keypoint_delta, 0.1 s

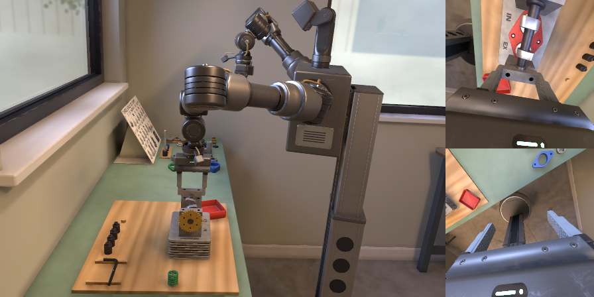R 91 260 1609, 0 100 0, 22 0 98, 110. L -70 508 1142, 0 100 0, -100 0 -5, 65. Base. Camera 1533, 2 30 95, 100 -6 0

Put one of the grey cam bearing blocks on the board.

R500500500 L486479501513500500488500499 B500500500
